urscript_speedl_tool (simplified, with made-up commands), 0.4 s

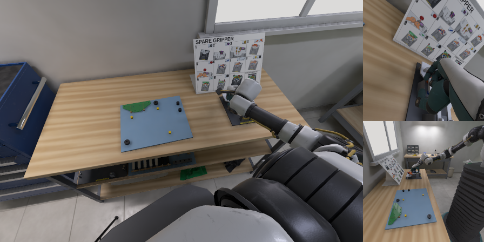R 240 601 559, 1 100 4, 3 -4 100, 11, tips 18 29 106, 17 66 108, 7 44 74, -10 41 66, -21 39 59. Base. Head -31 53. Camera 1494, 0 80 59, 100 0 0

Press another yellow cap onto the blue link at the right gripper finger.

speedl(in_tool([0.219, -0.090, 0.027, -0.01, 0.04, -0.88]), a=5)
rq_move(227)
set_thumb([0.000, 0.000, 0.000])
set_index([0.000, 0.000, 0.000])
set_middle([0.000, 0.000, 0.000])
set_ring([0.000, 0.000, 0.000])
set_little([0.000, 0.000, 0.000])
set_base([0.000, 0.000, 0.000])
set_head([0.00, 0.00])
